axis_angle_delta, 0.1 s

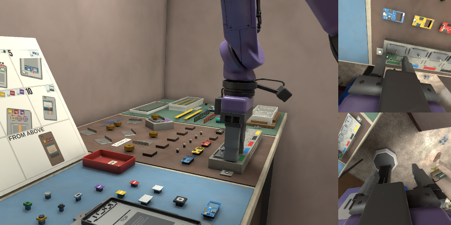R 338 -257 308, 0 0 -100, 0 -100 0, 94. L 381 139 37, 0 0 -100, 56 -83 0, 45. Base. Camera -70 591 252, 83 -52 -21, -52 -85 3

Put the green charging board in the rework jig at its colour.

right position: 0.0 0.0 0.0
left position: 0.0 0.0 -0.1; rotation: 0.03 0.03 -1.00 0.3; gripper: 4.1
base: 0.0 0.0 0.0
